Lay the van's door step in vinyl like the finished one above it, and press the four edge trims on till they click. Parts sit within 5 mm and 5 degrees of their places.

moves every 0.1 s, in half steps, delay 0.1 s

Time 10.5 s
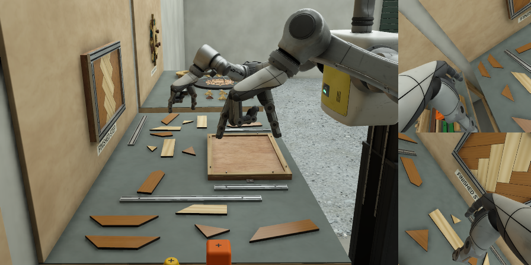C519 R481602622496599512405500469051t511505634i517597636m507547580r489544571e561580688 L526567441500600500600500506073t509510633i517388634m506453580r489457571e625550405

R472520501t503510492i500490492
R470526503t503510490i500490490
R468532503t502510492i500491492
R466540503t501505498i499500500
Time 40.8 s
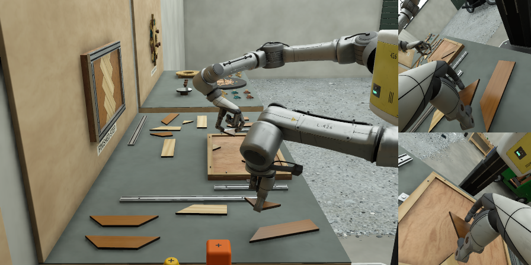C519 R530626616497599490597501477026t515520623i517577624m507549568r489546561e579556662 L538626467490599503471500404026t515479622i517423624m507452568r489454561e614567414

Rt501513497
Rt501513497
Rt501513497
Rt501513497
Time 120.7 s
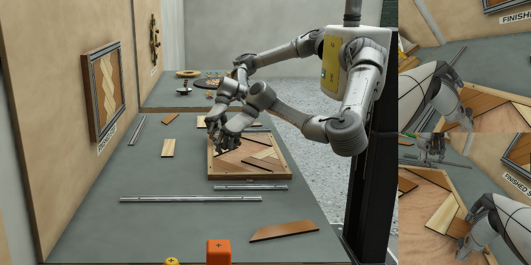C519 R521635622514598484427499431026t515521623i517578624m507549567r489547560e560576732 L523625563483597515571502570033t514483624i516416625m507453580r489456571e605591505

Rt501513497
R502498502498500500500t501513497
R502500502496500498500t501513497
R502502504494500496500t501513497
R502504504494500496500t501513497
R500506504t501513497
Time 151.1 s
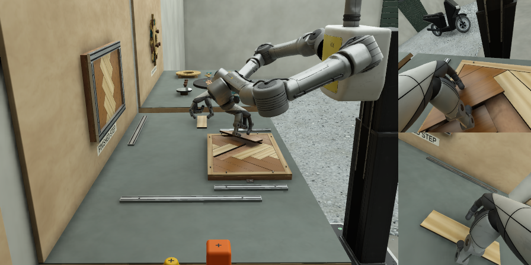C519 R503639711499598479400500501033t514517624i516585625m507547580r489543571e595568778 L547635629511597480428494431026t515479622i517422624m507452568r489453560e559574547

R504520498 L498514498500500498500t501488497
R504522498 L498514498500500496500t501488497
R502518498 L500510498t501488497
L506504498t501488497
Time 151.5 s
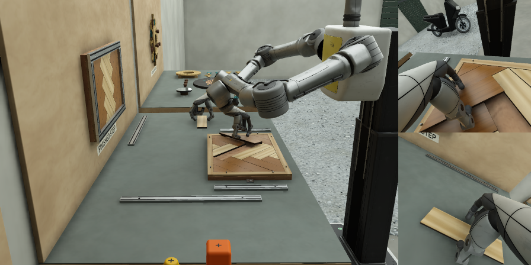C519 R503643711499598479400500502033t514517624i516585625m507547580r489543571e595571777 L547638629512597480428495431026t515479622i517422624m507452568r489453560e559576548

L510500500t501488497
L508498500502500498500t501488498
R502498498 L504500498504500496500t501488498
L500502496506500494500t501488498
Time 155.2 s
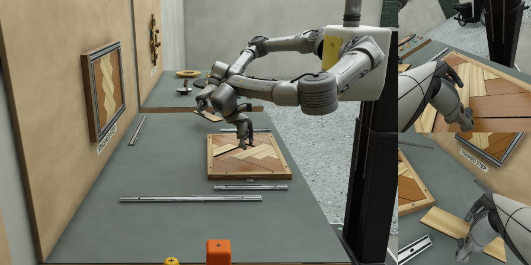C519 R512628681514598484418502442026t515521623i517577624m507548568r489546560e581556770 L545628574519597486462494408033t514483624i516415625m507453580r489456571e588560504

R529498397500438496500 L492498374494472500500e556466456
R530496395500440498500 L492498374494472500500e553468462
R530496397500440498500 L494500376494474502500
R529498397502438498500 L494506378494476502500
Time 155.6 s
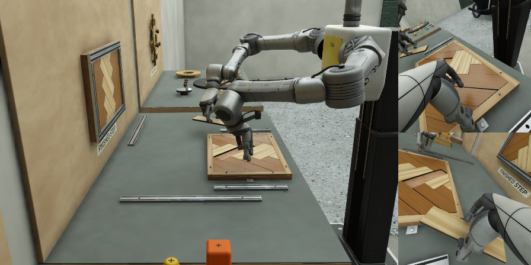C519 R519628660521598492450504413026t515521623i517577624m507548568r489546560e567552756 L543628547522597487481491402033t514483624i516415625m507453580r489456571e600553496

R530496397502438498500 L494512386496476500500
R531498399502438498500 L497528416496482500500
R531496399500438498500 L500542446496488500500
R531498399500440498500e452520380 L501544478
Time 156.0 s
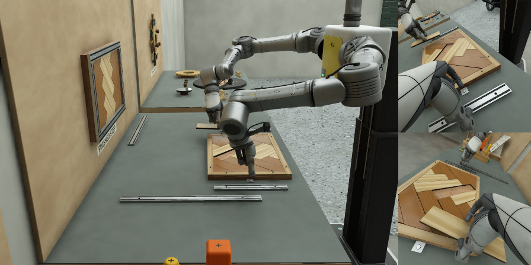C519 R525628639523597504493506400026t515521623i517577624m507548568r489546560e556556735 L543634528524596488495489401033t514483624i516415625m507453580r489456571e606553493

R531498399502440500500 L500534496
R533496399502438500500 L502518504
R533498399502438500500
R533502403502442500500
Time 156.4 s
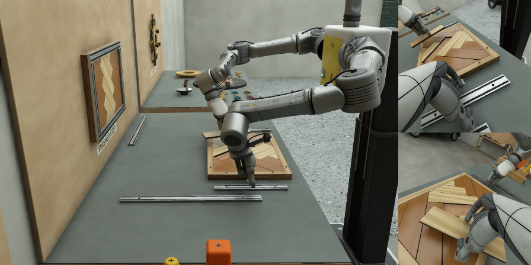C519 R531628618520597515537507407026t515521622i517577624m507548568r489546560e550560708 L543639527524596488495489401033t514483624i516415625m507453580r489456571e605556494

R531506409502446502500e497510356
R527514425500454502500e505510368
R522522441500464502500
R513528468500478502500
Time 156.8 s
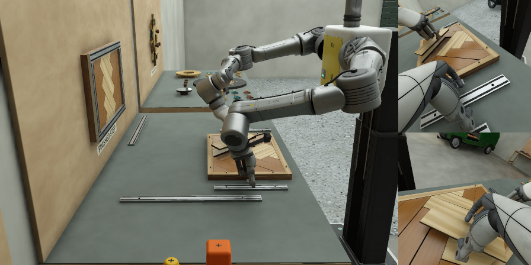C519 R537632602514597521565507425026t515521622i517577624m507548568r489546560e551562683 L543639527524596488495489401033t514483624i516415625m507453580r489456571e605556494

R506526490
R502516502
R502504504
hold
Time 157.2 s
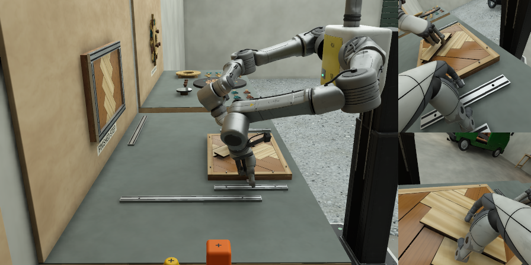C519 R537636600512597522568508427026t515521622i517578624m507548568r489546560e552565679 L543639528524596488495489401033t514483624i516415625m507453580r489456571e605556494

L502498500
hold
hold
L502498504
R502496506 L502496506
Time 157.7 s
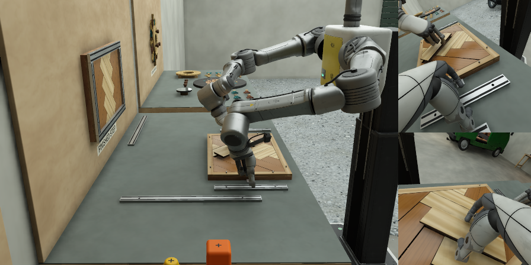C519 R537636600512597522568508427026t515521622i517577624m507548568r489546560e552565680 L543639527524596488495489401033t514483624i516415625m507453580r489456571e605556494

hold
hold
R504498502
hold
R504500502 L504502502t501498498i501503498
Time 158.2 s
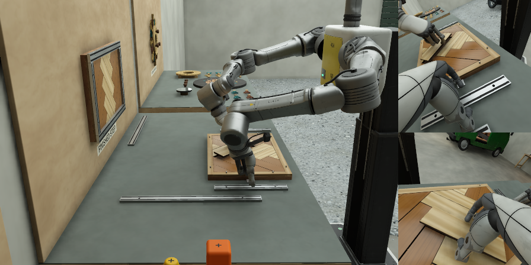C519 R537636601512597522568508427026t515521622i517577624m507548568r489546560e552565680 L542639528524596488495489401033t514483624i516415625m507453580r489456571e605556494

R504502502498500498500 L506514502498500502500t501496498i501505498
R504504502498500496500 L506522502t501496499i501505499e496510504
R504506502 L504520502t500496500i500505500e490506506
R500504498 L502512502i500504500e490508506
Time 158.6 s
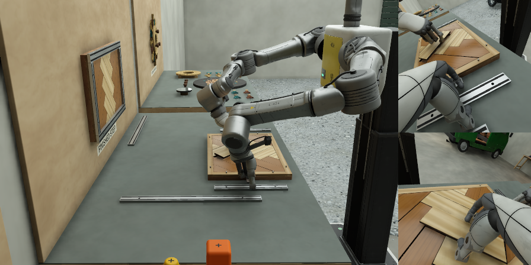C519 R538637601514597521568506427026t515521622i517577624m507548568r489546560e552566680 L543643528523596487495488401026t515479622i517421624m507453580r489456571e605557494

R496500490 L502506502
R494498486498500500500 Lt500499500
R496500492494500498500
R500502500490500496500 Lt500497499i500504499m500500499r500500499
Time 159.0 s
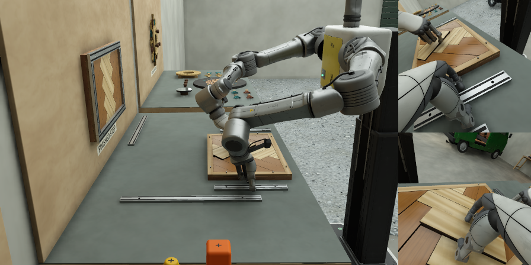C519 R536638598515597520568504427026t515520623i517577624m507548568r489546560e553567676 L543644528523596487495488401023t515477622i517424624m507453580r489456571e604557494

R500504506488500496500 Lt500499500i500501500m499500500r500501500
R502504506490500496500 Lt500499500i500501500r500501500
Lt500499500i500498500r500500501
Li500499500
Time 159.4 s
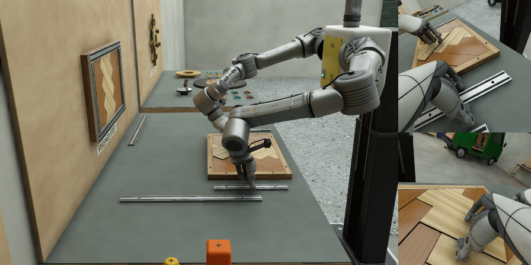C519 R536639599518597513568497427026t515521622i517577624m507548568r489546560e553570678 L543644528523596487495488401021t515476622i517425623m506453580r489457571e604557494

Lt500499500m501500500
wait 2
Rt502508499i501492498 Lt500498500i500502500
Rt500501500i500499500 Lt501495500i501505500
Rt500499500i500501500
Lt501495500i501505500
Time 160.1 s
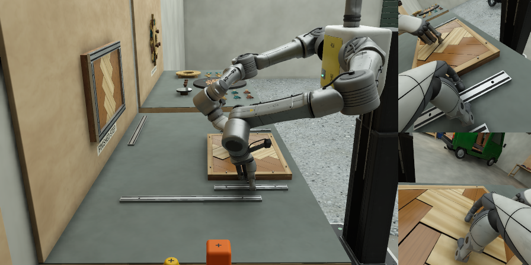C519 R536639598518597514568498427026t515520623i517577624m507548568r489546560e553569678 L543644528523596487495488401016t516472622i518427623m507453580r489457572e604557494

Rt500498500i500503500m500500501r500500501 Lt501496500i500504500
R502498504t499495503i499507501m500499506r500498505 Lt501496500i500505500
Rt499496503m500498508r500497507 Lt500497499i500503499r500500499
Rt499497502m500499508r500498507 Lt500496499i500504498m500500498r500500497
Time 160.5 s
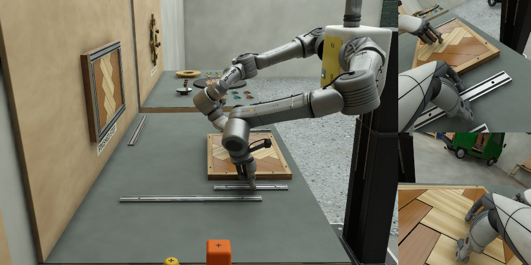C519 R536638598518597513568498427030t514519624i517582625m507547572r489545563e553569679 L543644528523596487495488401012t516469622i518430624m507453580r489457572e604557494

R502498504m500500506r500499506 L502498502t500494499i501506498m500500497
R502492504 L502494502t500493499i501507498m500500496r500500497
R502482504t499497500m499500502 L502490502t500492498m500500497r500500497
R504466502t500499499r500500501e496480500 L502482502t500491497i501508497m500500497r500500497
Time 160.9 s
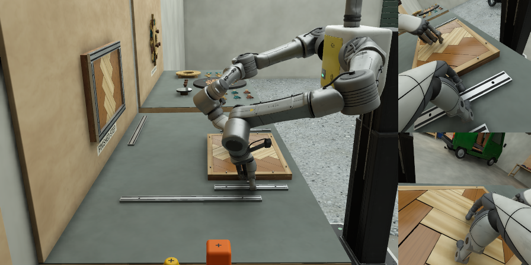C519 R536637599518597514568498427033t514516625i516585625m507547579r489543571e553569679 L543643528523596487495488401011t516469623i518431624m507453576r489457568e605557494

R506458512500502500500t500501499m500500501e491474516 L502472502t501489497m500500497r500499497
R511460534500510500500e486478552 L502458502t501489496i502509496m500500497
R518470561502516500500e487486586 L502446504500498500500t501488496i502510496m500500497r500499498
R525478581502522500500e492486612 L502434512t501487496i502511496m500499497r500499498
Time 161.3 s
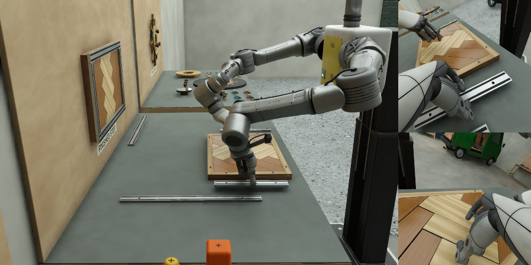C519 R537630603518597513565498424033t514517624i516585625m507547580r489543571e550564691 L543638528523596487495488401011t516469623i518431623m507453573r489456565e606553493

R529488595504526502500 L505438530t501486496r500499498
R532494607506530502500 L508458562498500498500t501486495i502512495m500499498r500499498
R534498613506532500500 L509484584496498498500t501485495i502513495r500499498
R534500615506532500500e530480631 L507508582t501485494i502513494m500500498
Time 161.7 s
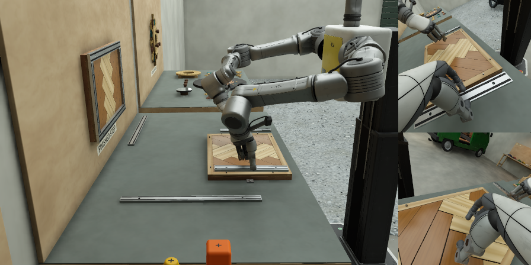C519 R543628623518597513549502413033t514517624i516585625m507547580r489543571e552560719 L544627536524596486496487401011t516469623i519431624m507452570r489454562e605549493

R534502615506532500500e538474625 L506520562t501485494r500499498
R534498615506532500500e546472620 L505526532t501485494
R534498615506532498500e556478616 L506522510t501485494
R534500615506532498500e562476608 Lt501485495
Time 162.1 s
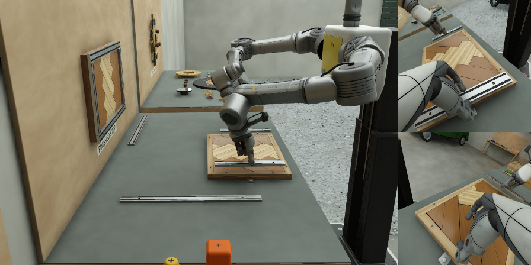C519 R549628646521597512527506404033t514517624i516585625m507547580r489543571e561554746 L544632547524596486496486401011t516469623i519431624m507452568r489453560e603553494

R534504613506532498500 Lt501485495
R532510609506530498500 L502498502t501485495
R527522591506526498500 Lt501485494
R518538561504518500500 Lt501485494
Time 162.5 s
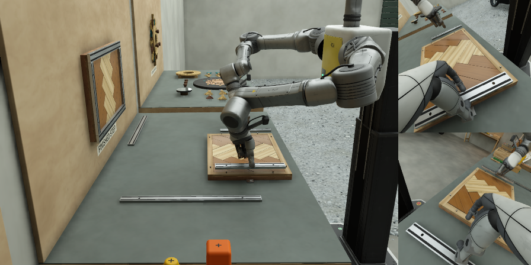C519 R555630669524597511505510401033t514517624i516585625m507547580r489543571e575551765 L544633547524596486496486401011t516469623i519431624m507452568r489453560e603553494

R509546532502508500500 Lt501485494i502513495
R504540512 Lt501485495
R502526502 Lt501485495
R502512500 Lt502485494
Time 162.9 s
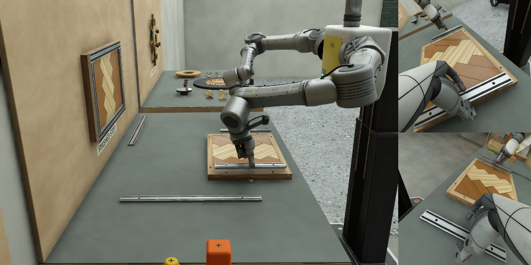C519 R556638675525596511499511401033t514517624i516585625m507547580r489543571e578555767 L544633547524596486496486401011t516469623i519431624m507452568r489453560e603554494

Lt502485494
Lt502485494
Lt502485494
R502498500 Lt502485494
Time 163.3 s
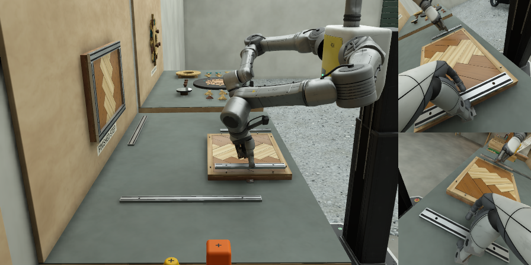C519 R556639675525596511500511401033t514517624i516585625m507547580r489543571e578555767 L544633547524596486496486401011t516469623i519431624m507452568r489453560e603553494

Lt502485495
R502498498 Lt502485495
Lt502485495
Lt502485494
Lt502485494
Lt502485494
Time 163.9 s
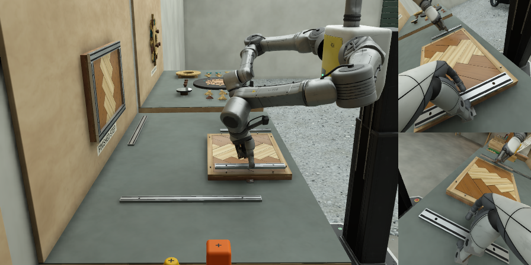C519 R556639675525596511500511401033t514517624i516585625m507547580r489543571e578555767 L544633547524596486496486401011t516469623i519431624m507452568r489453560e603553494

R502500500i500499499 L502498500498500500500t502485494
R502510502t501504498i501495498 L502500500496498500500t502485495
R502520502502502500500 L502504502496498502500t502485495
R502524502i501495499e494508494 L502506502496498502500t502485495
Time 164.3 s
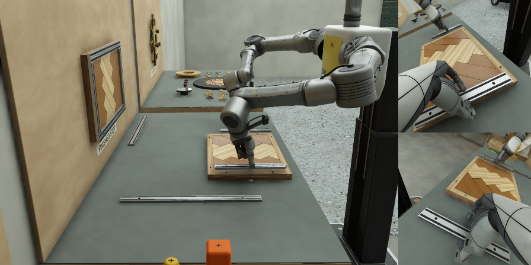C519 R556641675525596511499512401028t515520623i517581624m507547580r489543571e578556767 L544633547524596484497484401011t516469623i519431624m507452568r489453560e603554494

R502518502t500502500i500495500 L502508502496498500500t502485494
R502510500t500502500 L502508500t502485494
R502504500t500502500 L502506500t502485494
Rt500502500 L502504500t502485495
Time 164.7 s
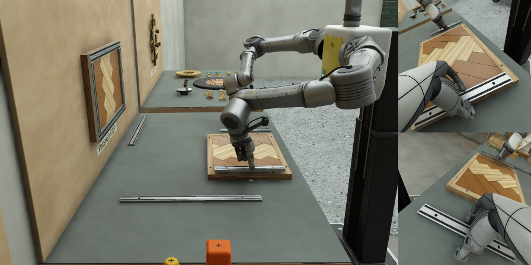C519 R556644675525596512499512401023t515522622i517576624m507547580r489543571e577557766 L544635546525595483498483402011t516469623i519431624m507452568r489453560e602554495

Rt501504500 L502504502t502485495
Rt500503499i500497499 L502504502t502485495
Rt500501500i500501500 L502504502t502485494
Rt500501500i500501500 L502504500t502485494
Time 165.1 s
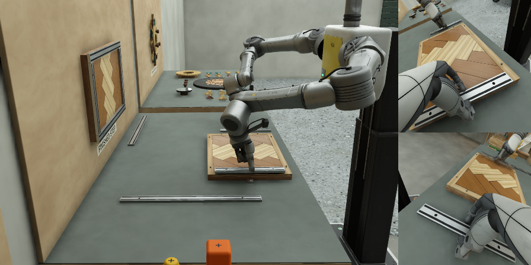C519 R556644675525596511499512401019t516525622i517575623m507547580r489543571e577557766 L544637547524595483498483402011t516469623i519431624m507452568r489453560e602555495

L502504500t502484494
Lt502485495
Lt502485495
Lt502485495
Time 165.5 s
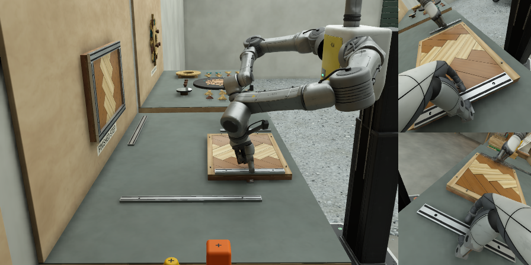C519 R556644675525596511499512401019t516526622i517576623m507547580r489543571e577557766 L544638546524595483498483402011t516469623i519431624m507452568r489453560e602556495

L502498502t502484494
Rt500501500i500499500 Lt501487495i501511496
Rt501504500i501496500 Lt500494498i500505498
Rt501505500 Lt500501500i501500500
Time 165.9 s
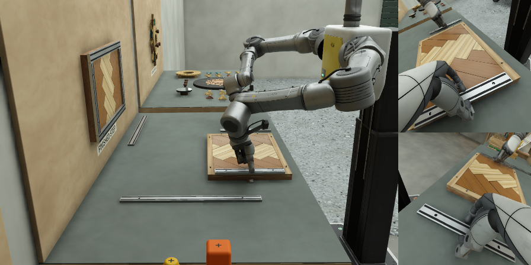C519 R556644675525596511499512401018t516527622i517575623m507547580r489543571e577557766 L544638546524595483498483402011t516469623i518431624m507452568r489453560e602556495

Rt501505500i501495500 Li501499500
Rt501505500i500496500 Lt500501500i500499500
Rt501505500i500496500 Lt500501500i500499500
Rt500501500i500499500 Lt499503500i499497500
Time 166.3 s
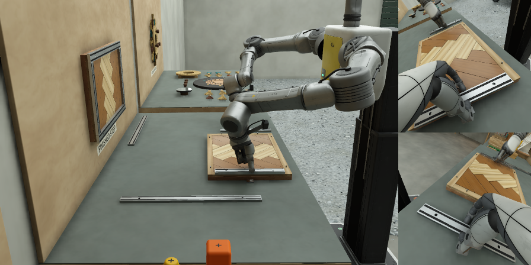C519 R556644675525596511499512401011t517532622i518571624m507547580r489543571e577557766 L544638547524595483498483402013t516470623i519430624m507452568r489453560e602556495

Rt500505498i501494497m500500498r500500499 Lt499506500i499494500m500501502r500501502
Rt501510496i502489495m500500496r500500497 Lm500501506r500501505
Rt501513496i502487495 Lt499503499m500500506r500501506
Rt501513496i502488496m500500497r500500497 Lt500500499m500500507r500501506
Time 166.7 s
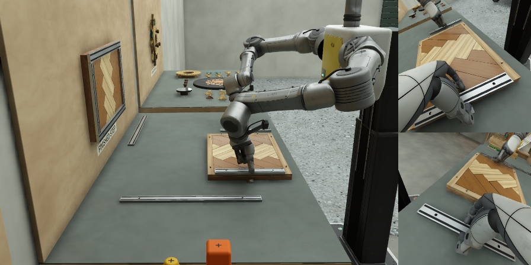C519 R556644675525596511499512401010t517532622i518570623m507547577r489543569e577557766 L544638546524595483498483402021t515475623i518424624m507453573r489454565e602556495

Rt501514496m500500497r500500497 L502494502m500500506r500501505
R502496502t501514495m500500497r500500497 L502486502r500502504
R502490502t501514495m500500497r500500497 L502476500m499500503r500501503
R502484500t501513495m500500497r500501497 L504470500
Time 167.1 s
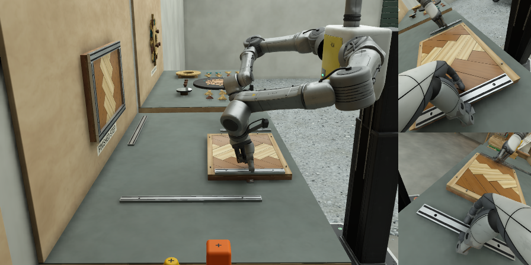C519 R556643675525596512499512401010t517532622i519570623m507547573r489543565e577557766 L544635546524595483498483402020t516475622i518424624m507453579r489456570e602554495

R504474500t501513495m500500497r500501497 L504462502m500500501r500500501
R504466500t501513495m500500497r500501497 L502456502
R502454502t501513495m500501497r500501498 L502460500
R500446502t501513496 L502470502
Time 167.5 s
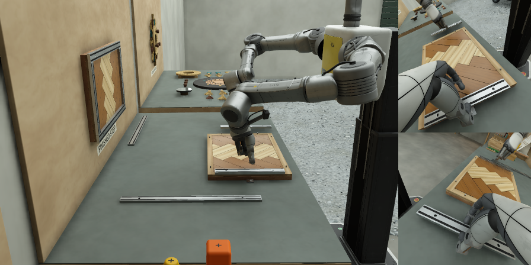C519 R556637675525596511499512401010t517532622i519570623m507547569r489545561e578553767 L544627546524596483498483402020t516475622i518424624m507453580r489456571e603551494

R502440500t501513496m500501499r500502499 L502484502
R502442500t501513496m500501499
R502452502t501513495 L502498500
R502466502t501513495
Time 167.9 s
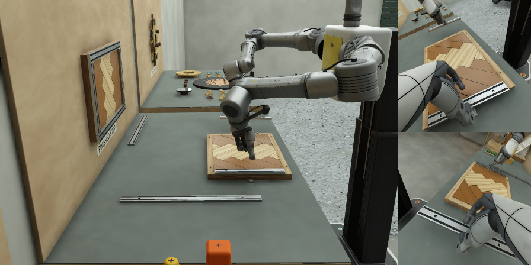C519 R556625675525596511499512401010t517532622i519570623m507549568r489547560e579546769 L544626547524595483498483402020t516475622i518424624m507453580r489456571e604550494

R502482502t501513495
Rt501513496
Rt501513496
Rt501513496
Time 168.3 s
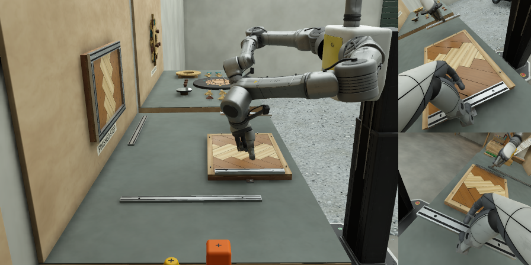C519 R556623675525596511499512401010t517532623i519570623m507549567r489547560e579545769 L544626547524595483498483402020t516475622i518424624m507453580r489456571e604550494

Rt501513495
Rt501513495
Rt501513495
Rt501513496
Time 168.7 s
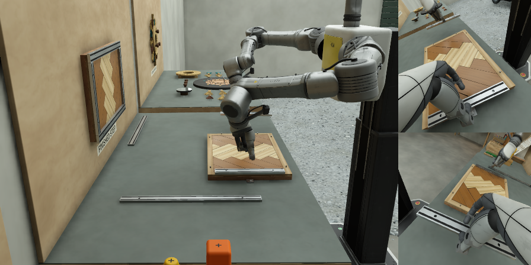C519 R556623675525596511499512401010t517532622i519570624m507549567r489547560e579545769 L544626547524595483498483402020t516475622i518424624m507453580r489456571e604550494

Rt501513496
Rt501513496
Rt501513495
Rt501513495
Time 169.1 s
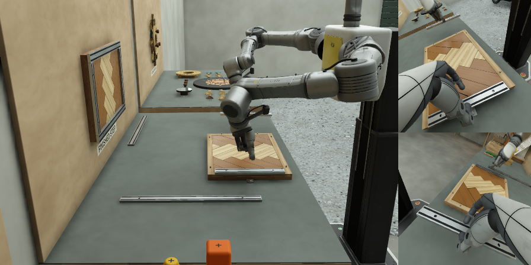C519 R556623675525596511499512401010t517532623i519570624m507549567r489547560e579545769 L544626547524595483498483402020t516475622i518424624m507453580r489456571e604550494

Rt501513495 B502501500
Rt501513495 B510507500
Rt501513495 B522515499
Rt501513495 L496502498500500500500 B534524499
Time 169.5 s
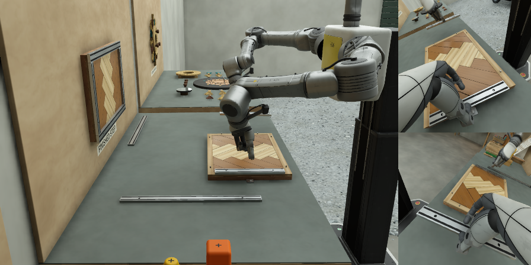C519 R553623673524596511499512401010t517532622i519570624m507549567r489547560e575545766 L541625545524596482498482402020t516475622i518424624m507453580r489456571e599550491

Rt501513495 B542529499
Rt501513495 B546532499
Rt501513495 B545530498
Rt501513496 B539526498
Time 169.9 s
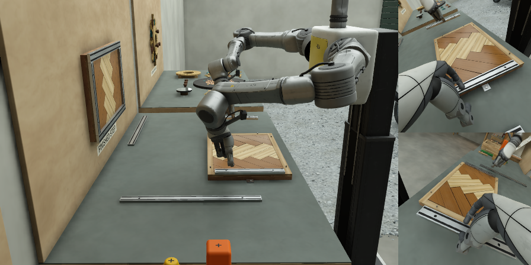C519 R534624660525596512498512401010t517532622i519570624m507549567r489547560e557545754 L521626532524595483498483402020t516475622i518424624m507453580r489456571e580550479

Rt501513496 B528519499
Rt501513495 B515511500
Rt501513495
Rt501513495
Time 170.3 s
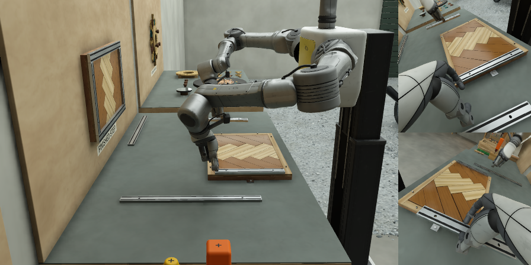C519 R526623655525596511498512401010t517532622i519570624m507549567r489547560e550545750 L513626527524595483498483402020t516475622i518424624m507453580r489456571e573549474

Rt501513495
Rt501513495
Rt501513495
Rt501513495
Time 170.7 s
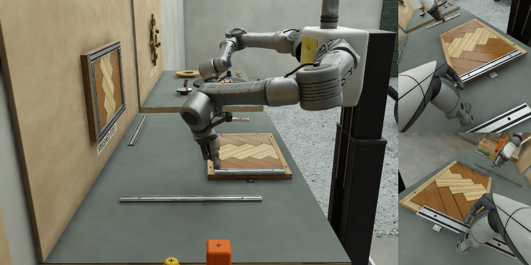C519 R527623656525596511498512401010t517532622i519570624m507549567r489547560e550545749 L514626527524595483498483402020t516475622i518424624m507453580r489456571e573550474

Rt501513495
hold
hold
hold
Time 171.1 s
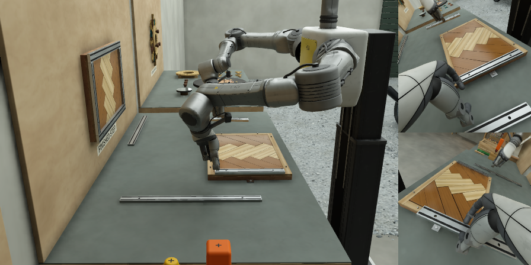C519 R527623655525596511498512401010t517532622i519570624m507549567r489547560e550545749 L514626527524595482498483402020t516475622i518424624m507453580r489456571e573550474

R508500498 L496500496
R518500494 L490500492
R530504489 L480502483502500500500
R540510485502500500500 L471504477504502500500
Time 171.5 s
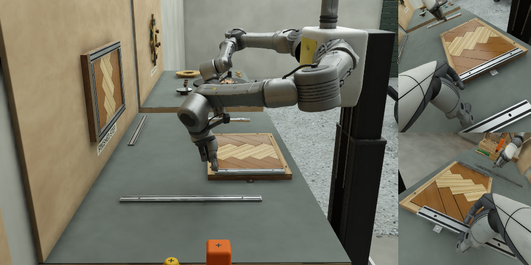C519 R530624654525596511498512401010t517532622i519570624m507549567r489547560e550546750 L512626525524596483498483401020t516475622i518424624m507453580r489456571e572551474

R555516481 L461510469
R563520478 L451516461502502500500
R565522476500498500500 L441516452504502500500
R561524478502498498500 L435514450504502502500
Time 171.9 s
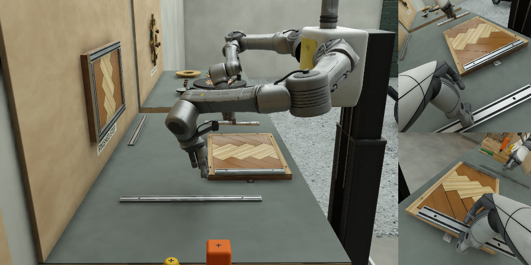C519 R542628650525596513499514401010t517532622i519570624m507549567r489547560e550551749 L501629517525596486496486401020t516475622i518424624m507453580r489456571e566555478

R538526485 L451526461502502502500
R518526494 L471542475502502500500
R506516500 L488542490500502500500
L498530498
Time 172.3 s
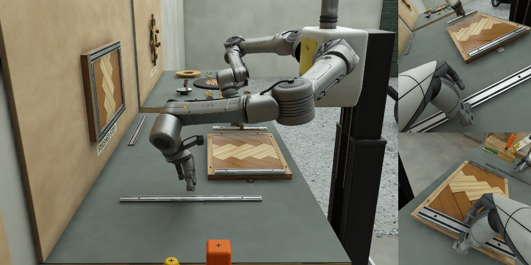C519 R546633648526596514499514401010t517532622i519570624m507549567r489547560e550556748 L494637511525596488495489401020t516475622i518424624m507453580r489456571e560562483

L504516502
R502498502 L504504502
hold
hold
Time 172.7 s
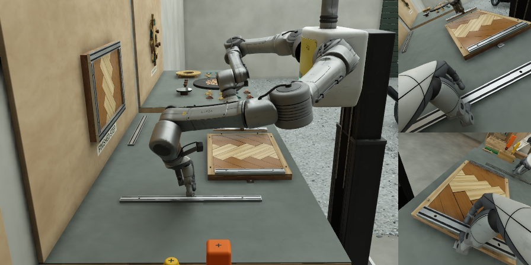C519 R546633648526596514499514401010t517532622i519570624m507549567r489547560e550556748 L494639511524596487495488401020t516475622i518424624m507453580r489456571e560563483

hold
R500500504498502498500 L504508502500500502500
R500504506496504496500 L504520500
R500506506 L504522500e492510508
R500508504498502498500 L502516502e488506510
